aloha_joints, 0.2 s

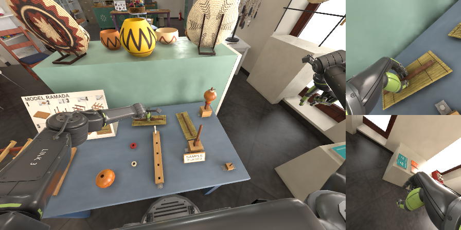R joints 67 72 -48 63 38 -100 80, 417 -709 1047, 0 1 -100, -20 -98 -1, 19, tips 15 23 124, 15 71 125, 6 43 74, -10 40 66, -22 39 60. L joints 77 13 -113 56 -125 37 -114, 649 80 795, 1 0 -100, -100 9 -1, 7, tips 15 -36 124, 24 -59 125, 7 -58 125, -10 -40 61, -21 -40 55. Torso joints 451. Base. Head -8 48. Camera 102 -14 1419, 66 -9 -74, -14 -99 0
[1.342, 0.225, -1.980, 0.969, -2.189, 0.645, -1.991, 0.07, 0.015, -0.036, 0.124, 0.024, -0.059, 0.125, 0.007, -0.058, 0.125, -0.010, -0.040, 0.061, -0.021, -0.040, 0.055, 1.167, 1.264, -0.837, 1.106, 0.655, -1.745, 1.390, 0.19, 0.015, 0.023, 0.124, 0.015, 0.071, 0.125, 0.006, 0.043, 0.074, -0.010, 0.040, 0.066, -0.022, 0.039, 0.060, 0.451, 0.000, 0.000, 0.000, -0.141, 0.833]

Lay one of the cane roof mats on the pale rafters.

[1.403, 0.254, -1.973, 1.062, -2.160, 0.680, -2.021, 0.00, 0.016, -0.052, 0.119, 0.022, -0.052, 0.123, 0.006, -0.050, 0.121, -0.010, -0.040, 0.058, -0.021, -0.040, 0.053, 1.167, 1.265, -0.837, 1.106, 0.655, -1.745, 1.390, 0.19, 0.015, 0.024, 0.124, 0.015, 0.071, 0.125, 0.006, 0.043, 0.074, -0.010, 0.041, 0.066, -0.021, 0.039, 0.059, 0.451, 0.000, 0.000, 0.000, -0.140, 0.833]
